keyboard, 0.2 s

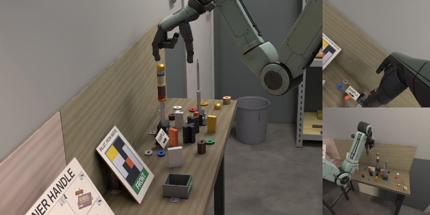R 13 451 1629, -7 100 -2, -99 -7 9, 57, tips 20 1 150, 20 103 149, 8 52 90, -14 49 80. Camera 748, -2 36 93, 100 5 0

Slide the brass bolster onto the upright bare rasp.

> d19 f6 w35 k2 e8 j1 x7 thumb 0 4 -1 index 1 -7 -12
